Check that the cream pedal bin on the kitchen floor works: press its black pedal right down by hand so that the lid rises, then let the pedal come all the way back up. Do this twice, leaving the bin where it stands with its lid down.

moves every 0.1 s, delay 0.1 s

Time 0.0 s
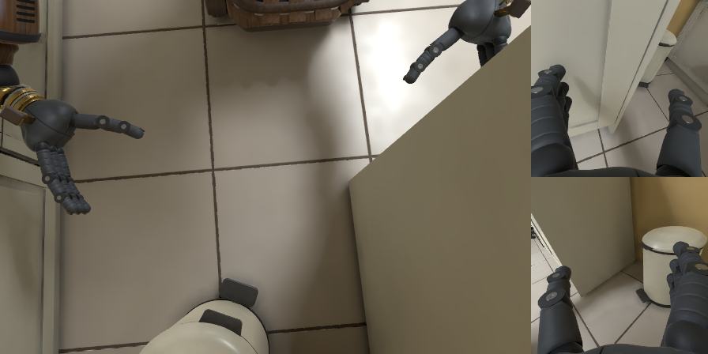C580 R436650281580507440440507421126t500425645i523574647m500574647r477574647e417598382 L578652315468529410405487530126t500576645i523426647m500426647r477426647e591608448

hold
Rt500507503i500496502m500496502r500496502
Rt500532510i500481507m500481507r500481507
Rt500566508i500458510m500458510r500458510
Rt500591493i500447507m500447507r500447507
Rt500590475i500452502m500452502r500452502
Ri500471499m500471499r500471499
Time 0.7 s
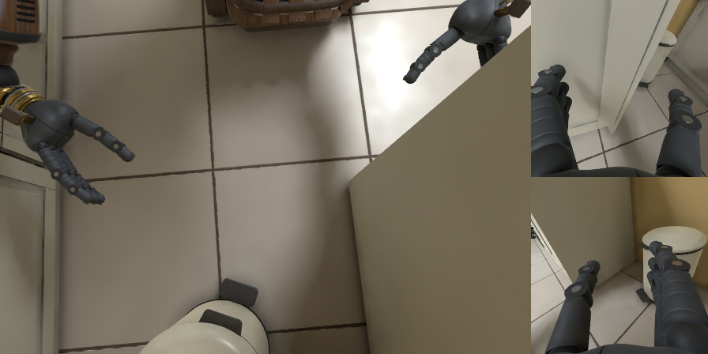C580 R436650281580507440440507421043t500477656i523538657m500538657r477538657e417598382 L578652315468529410405487530126t500576645i523426647m500426647r477426647e591608448

Rt500529484i500492499m500492499r500492499
Rt500513492i500499499m500486498r500499499
Rt500507494i500493492m500476490r500493492
Rt500492500i500493474m500474473r500493474
Rt500485499i500496459m500482457r500496459
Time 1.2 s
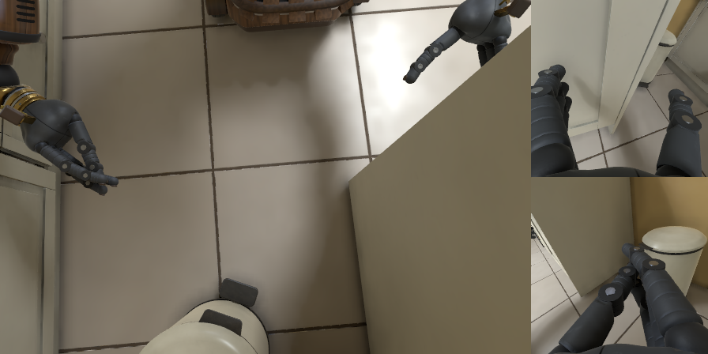C580 R436650281580507440440507421000t500517645i523507651m500526655r477507651e417598382 L578652315468529410405487530126t500576645i523426647m500426647r477426647e591608448

Rt500483500i500507463m500487460r500507463
Rt500485502i500510479m500487469r500510479
Rt500491500m500498487
Rt500495499i500504497m500501496r500504497
Rt500497500m500500496
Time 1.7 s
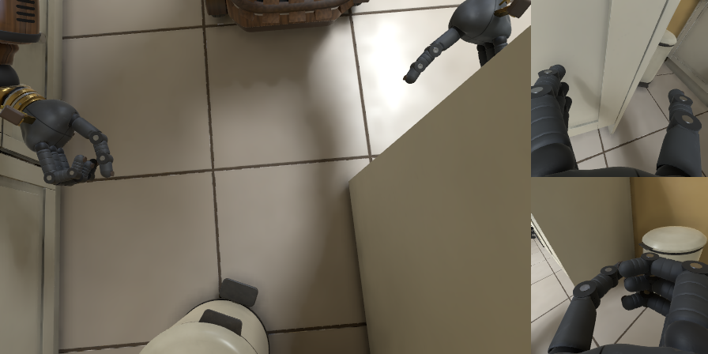C580 R436650281580507440440507421000t500502645i523510610m500513614r477510610e417598382 L578652315468529410405487530126t500576645i523426647m500426647r477426647e591608448

R503498497503500501500m500499495 L499499502
R507496492508500502500m500499497 L498497505499501500500
R513493488513500502500m500499498 L498495508499502499500
R517491485516501503500t500501500 L497494509499502499500
R521488484517503504500t500501501m500499499 L496493510499502499500
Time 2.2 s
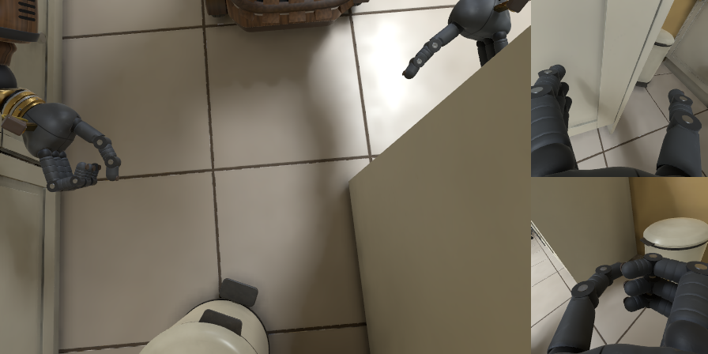C580 R440649278580516442440515422000t500499644i523511608m500513609r477511608e416598384 L577651317467529410406488531126t500576645i523426647m500426647r477426647e591607450

R523486484517506504500 L496492512498502499500
R525484484516508503500m500499500 L496491512498502499500
R526483485515509502500 L495490511499503500500
R525483486514511502500 L495490511498503499500
R525483486513513502500 L496490510498502499500
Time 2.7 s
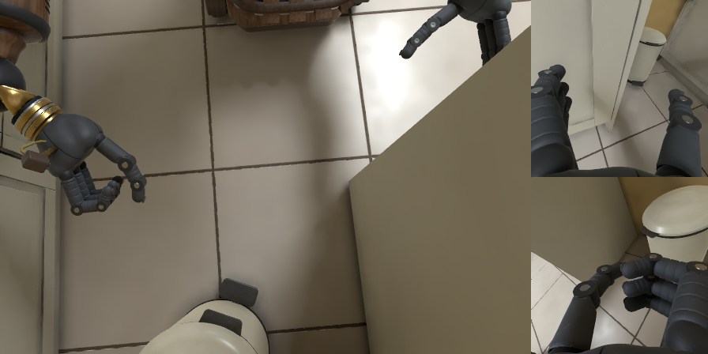C580 R453641269571539442430533437000t500500645i523511608m500511608r477511608e420601386 L575646323463527411407490535126t500576645i523426647m500426647r477426647e592604456

R524484485512515501500 L495488509498502499500
R523485484512517500500 L495488509499503499500
R522486484512519499500 L496488508499503499500
R521487484512521499500 L496487507498503499500
R520487484512523499500 L496487508
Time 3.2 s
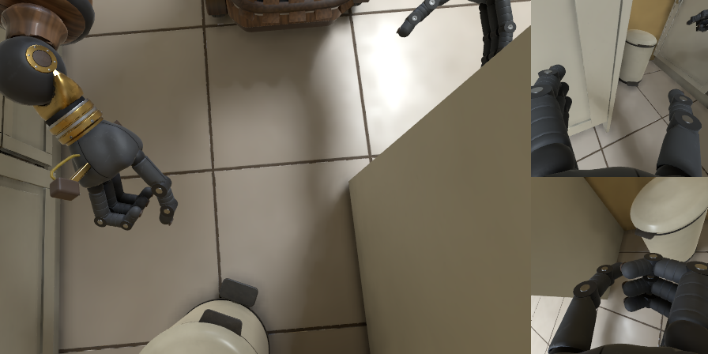C580 R466633260552555434415544470000t500500645i523511608m500511608r477511608e432605384 L572640328460525412409494540126t500576645i523426647m500426647r477426647e594601462

R518488485512524498500 L496487507498502500500
R516489487511524498500 L496486506498503499500
R516489489511524498500 L496486505498503499500
R516488491510524499500 L496486505498502499500
R515488494508523499500 L497487504499502499500
